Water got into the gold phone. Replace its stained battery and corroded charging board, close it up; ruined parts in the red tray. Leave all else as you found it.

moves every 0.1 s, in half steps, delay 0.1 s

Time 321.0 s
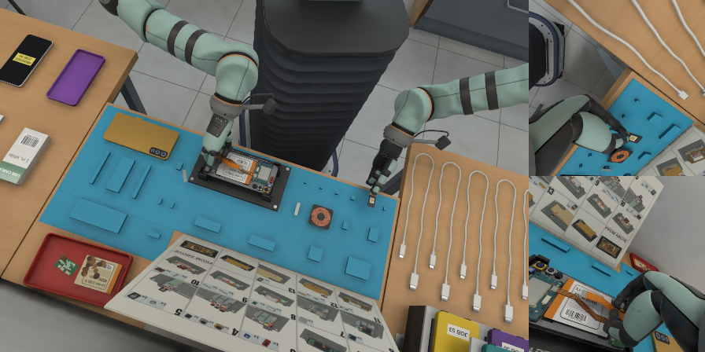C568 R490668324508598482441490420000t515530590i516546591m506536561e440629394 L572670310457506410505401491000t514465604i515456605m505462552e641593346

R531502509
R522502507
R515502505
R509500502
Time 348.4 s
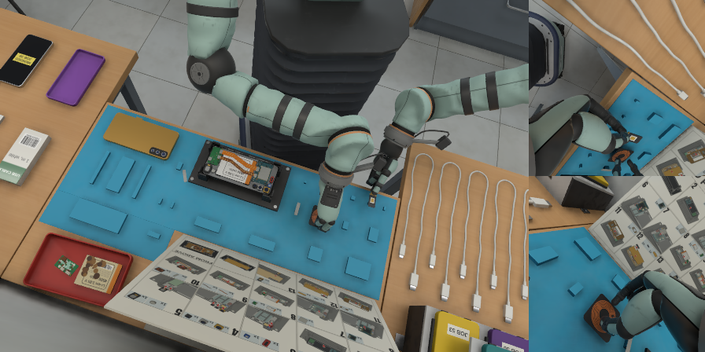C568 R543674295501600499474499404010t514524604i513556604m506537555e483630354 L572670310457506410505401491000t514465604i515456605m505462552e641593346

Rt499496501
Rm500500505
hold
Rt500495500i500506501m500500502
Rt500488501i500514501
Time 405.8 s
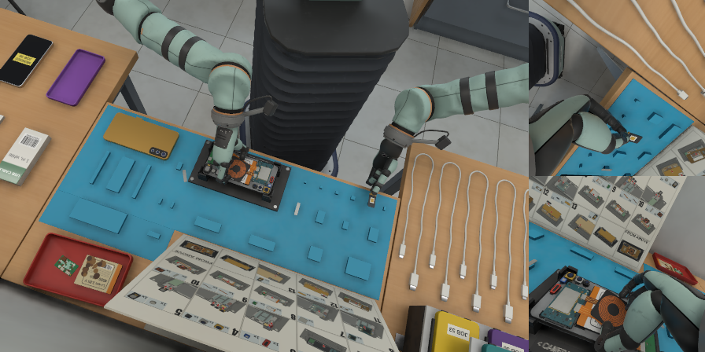C568 R496671320530595487454502411027t514512591i513567591m505537557e434624393 L572670310457506410505401491000t514465604i515456605m505462552e641593346

R500502502500482498500
R499502504500482500500
R499502504502484500500
R500502502502488500500
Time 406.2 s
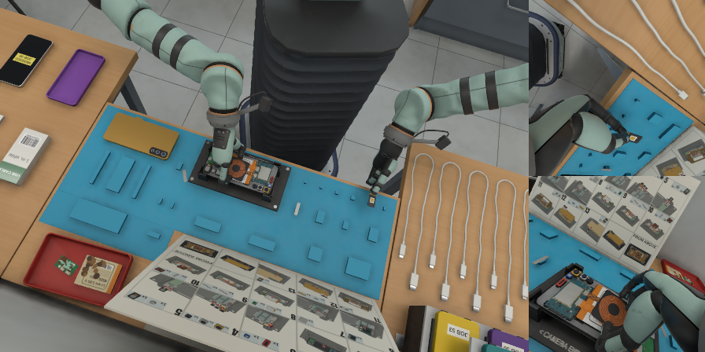C568 R496671320531595491465502406027t514513591i513567591m505537557e431621391 L572670310457506410505401491000t514465604i515456605m505462552e641593346

R500502502500490500500
R501502504500492500500
hold
hold
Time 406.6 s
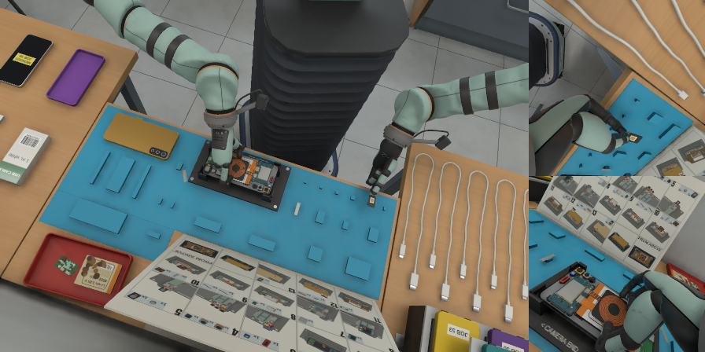C568 R496671321532595493471502404027t514513591i513567591m505537557e429618390 L572670310457506410505401491000t514465604i515456605m505462552e641593346

R503502503e498496492
Re499496494
R503502505
hold
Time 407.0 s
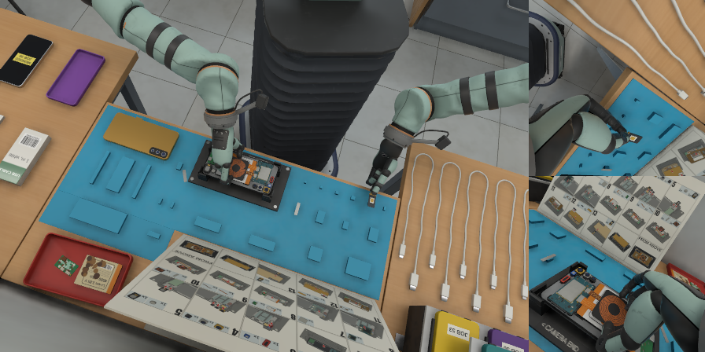C568 R496671321531595493471502404027t513513590i513568591m505537557e429617390 L572670310457506410505401491000t514465604i515456605m505462552e641593346

hold
hold
R503500503504498499500
R503500503507498496500
R500500502507498496500
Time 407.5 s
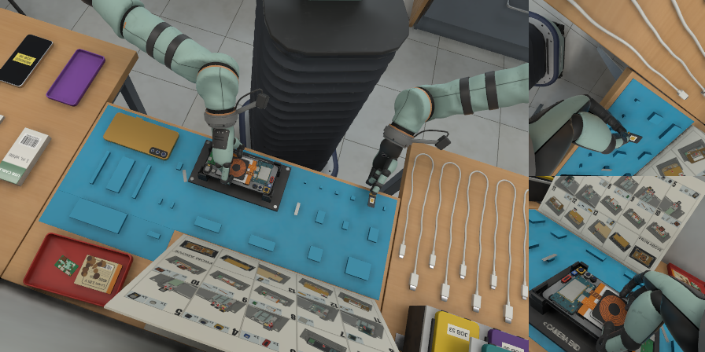C568 R496671321532595494472504404027t513513590i513568591m505537557e429617389 L572670310457506410505401491000t514465604i515456605m505462552e641593346

R500498502508496498500
R500498502508496498500
R500498502508498498500
hold
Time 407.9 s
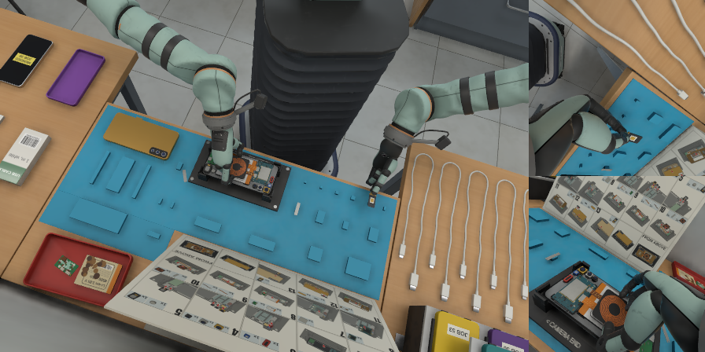C568 R496671321534594500474509404026t513513591i513567591m505537557e428615387 L572670310457506410505401491000t514465604i515456605m505462552e641593346

hold
R500502502498500500500
R500502502496502501500
R500502502494502501500
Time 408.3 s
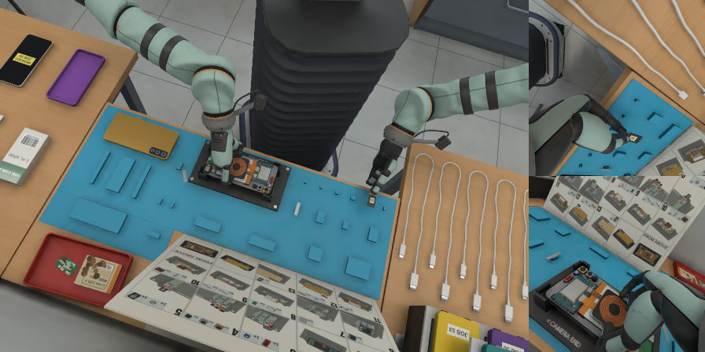C568 R496671321534594500474509404027t513513591i513567591m505537557e428615387 L572670310457506410505401491000t514465604i515456605m505462552e641593346

R500502502494502501500
R500502502496502501500
hold
hold
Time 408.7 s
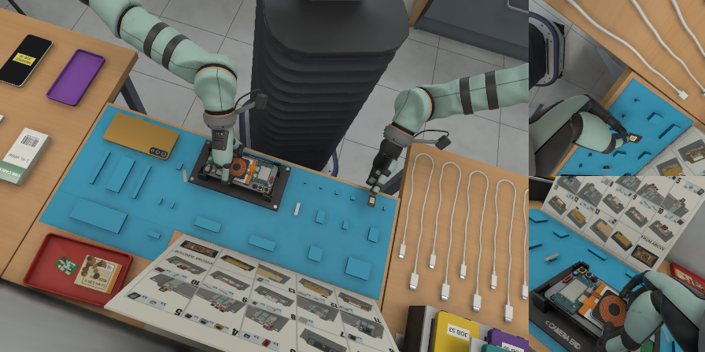C568 R496671321533594496472506404027t513513591i513567591m505537557e428616389 L572670310457506410505401491000t514465604i515456605m505462552e641593346

R500498502500500500500
hold
hold
hold
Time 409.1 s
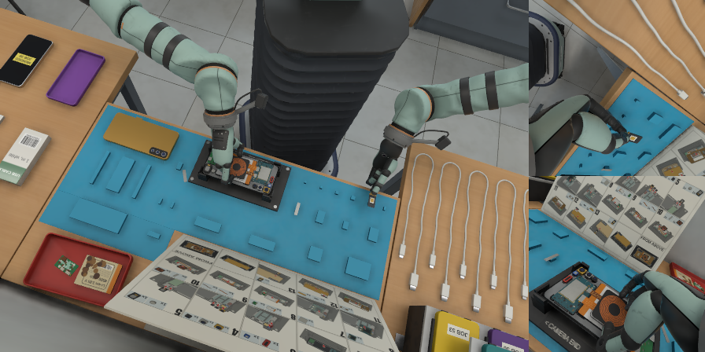C568 R496671321533594496472505404026t513513591i513567591m505537557e428616389 L572670310457506410505401491000t514465604i515456605m505462552e641593346

R500498502
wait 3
Rt500502500
Rt500501500i500498500
Rt500499500i500501500
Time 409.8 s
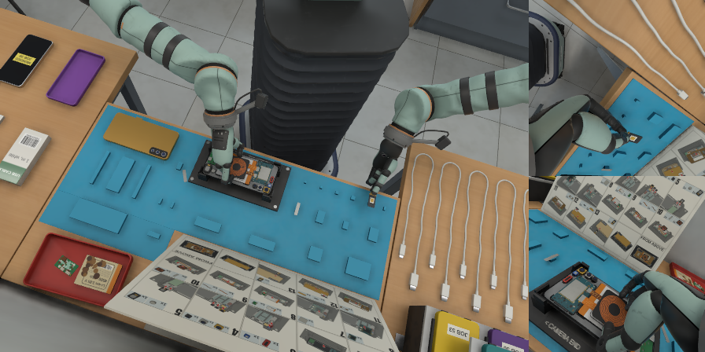C568 R496671321533594496472505404027t513513591i513567591m505537557e428616389 L572670310457506410505401491000t514465604i515456605m505462552e641593346

Rt499499500
Rt499498500i500503500
Rt500497500i500503501
Rt500497501
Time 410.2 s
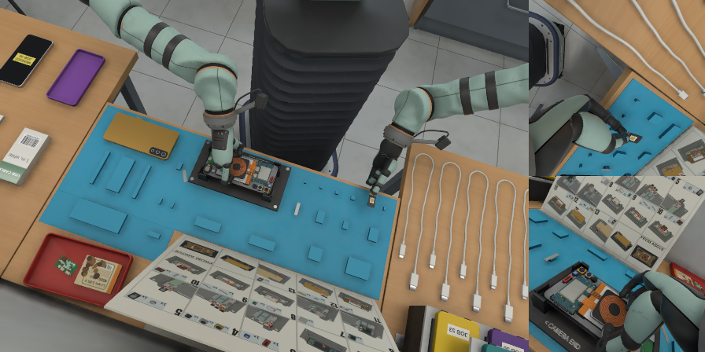C568 R496671321533594496472505404029t512511591i513568591m505537557e428616389 L572670310457506410505401491000t514465604i515456605m505462552e641593346

Ri499503502
hold
Ri499503502
hold
Ri500504502
hold
